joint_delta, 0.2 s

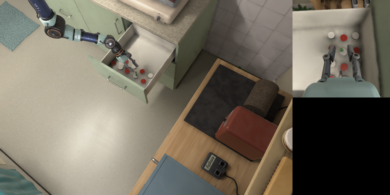R joints -56 -10 74 -40 -37 -117, 270 245 119, 60 22 -77, 34 -94 0, 36. Torso joints 483. Base. Camera 934 4 1337, -34 14 -93, 57 81 -8

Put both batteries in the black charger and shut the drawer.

R510540395439554568500 B500500500
